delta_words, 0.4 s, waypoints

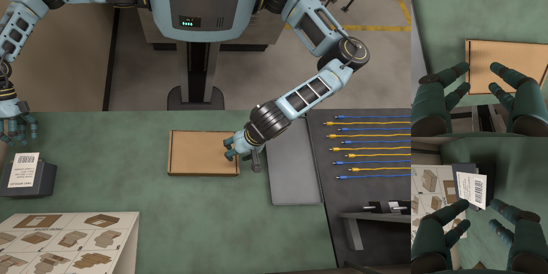R -554 669 202, 6 68 -73, -5 73 68, 30, tips 19 -23 131, 19 24 131, -19 23 131, -19 -23 131. L 143 625 156, -12 99 -9, -99 -12 -5, 30, tips 19 23 131, 19 -23 131, -19 -23 131, -19 23 131. Base. Camera 795, 6 95 31, 100 -6 0

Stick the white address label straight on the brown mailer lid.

R left 23 down 5 away 2 tipnear 1 open 1i500500500m500500500r500500500 L left 1 up 1 near 7 tipnear 1 cw 3 close 1t500500500i500500500m500500500r500500500 B500500500
